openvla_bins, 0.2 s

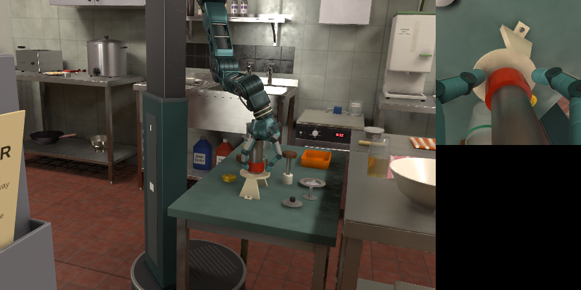R 120 60 1255, -20 93 32, -93 -28 25, 66, tips 0 -41 152, 36 21 153, -36 21 153. Base. Camera 1278, 3 -96 -26

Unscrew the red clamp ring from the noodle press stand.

128 128 128 125 208 150 112 128 129 128 127 127 128 129 127 128 128 128 128
